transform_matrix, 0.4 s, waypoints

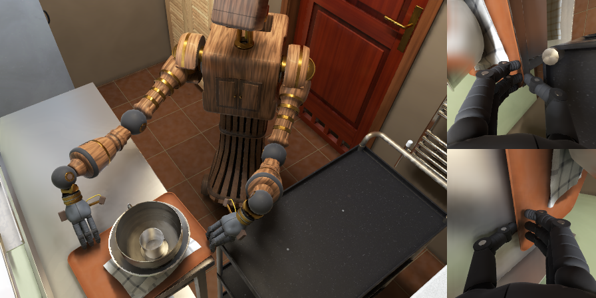R 838 -392 26, 53 40 -75, 49 58 66, 12, tips 0 -16 145, 23 13 146, 0 13 147, -23 13 147. L 764 26 26, 34 -56 -76, -35 67 -65, 0, tips 0 12 144, 23 -10 147, 0 -4 145, -23 -11 146. Camera 1288 154 1180, -62 -12 -77, -19 98 0
right matrix: -0.693 0.486 0.532 0.838 0.712 0.579 0.399 -0.392 -0.114 0.655 -0.747 0.026; gripper: 0.012; thumb: 0.000 -0.016 0.145; index: 0.023 0.013 0.146; middle: 0.000 0.013 0.147; ring: -0.023 0.013 0.147
left matrix: -0.874 -0.351 0.336 0.764 -0.485 0.671 -0.561 0.026 -0.029 -0.653 -0.757 0.026; gripper: 0.000; thumb: 0.000 0.012 0.144; index: 0.023 -0.010 0.147; middle: 0.000 -0.004 0.145; ring: -0.023 -0.011 0.146

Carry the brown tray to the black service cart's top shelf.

right matrix: -0.693 0.487 0.531 0.836 0.712 0.578 0.399 -0.395 -0.113 0.654 -0.748 0.023; gripper: 0.006; thumb: 0.000 -0.018 0.145; index: 0.023 0.006 0.147; middle: 0.000 0.005 0.147; ring: -0.023 0.005 0.147
left matrix: -0.876 -0.355 0.328 0.764 -0.483 0.674 -0.560 0.026 -0.022 -0.648 -0.761 0.025; thumb: 0.000 -0.010 0.131; index: 0.023 0.004 0.140; middle: 0.000 0.002 0.143; ring: -0.023 0.000 0.142
